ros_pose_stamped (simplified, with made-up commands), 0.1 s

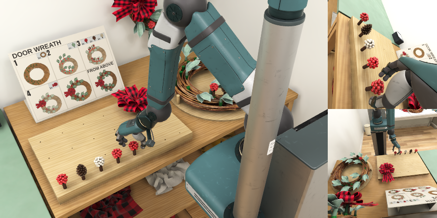R 462 180 57, 14 -17 -98, 77 64 0, 53, tips 15 13 124, 24 81 125, 6 80 125. Base. Camera -347 540 940, 66 -40 -64, -54 -84 -3
pose: {position: {x: 0.4625, y: 0.1802, z: 0.0570}, orientation: {x: 0.423, y: 0.900, z: -0.046, w: 0.098}}
gripper: {position: 0.0526}
thumb: {thumb_x: 0.0153, thumb_y: 0.0130, thumb_z: 0.1239}
index: {index_x: 0.0236, index_y: 0.0807, index_z: 0.1253}
middle: {middle_x: 0.0061, middle_y: 0.0804, middle_z: 0.1250}
base: {forward: 0.0000, left: 0.0000, turn_left: 0.000}

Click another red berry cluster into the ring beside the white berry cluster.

pose: {position: {x: 0.4624, y: 0.1802, z: 0.0573}, orientation: {x: 0.422, y: 0.900, z: -0.045, w: 0.097}}
gripper: {position: 0.0508}
thumb: {thumb_x: 0.0152, thumb_y: 0.0155, thumb_z: 0.1239}
index: {index_x: 0.0236, index_y: 0.0781, index_z: 0.1253}
middle: {middle_x: 0.0061, middle_y: 0.0779, middle_z: 0.1250}
